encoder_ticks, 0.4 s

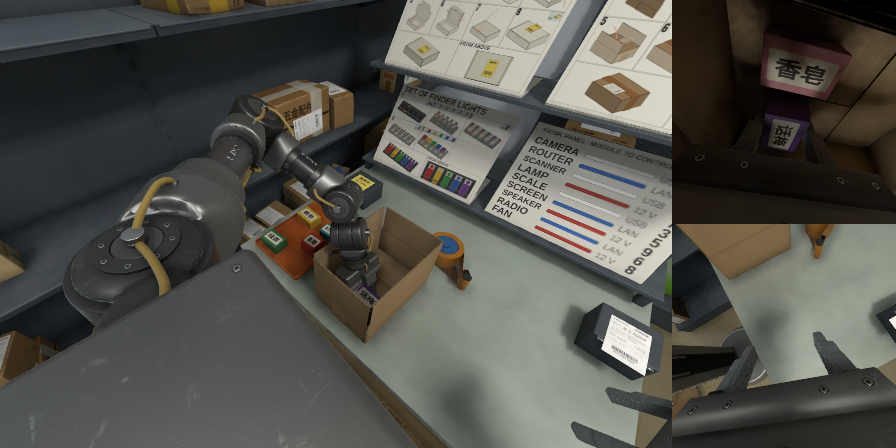R joints 97 46 -102 131 -50 -5 95, 433 -138 235, 12 52 -85, 98 -22 0, 79. L joints 84 54 -122 117 -41 -8 -124, 393 275 50, 0 -34 -94, 100 2 -1, 49. Torso joints 820. Base. Head 49 46. Camera 104 61 697, 46 52 -72, 75 -66 0
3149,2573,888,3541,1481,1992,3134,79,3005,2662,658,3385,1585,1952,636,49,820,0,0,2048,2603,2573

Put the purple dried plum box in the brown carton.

3150,2572,888,3541,1481,1993,3135,79,2992,2649,637,3361,1616,1950,620,59,820,0,0,2048,2603,2573
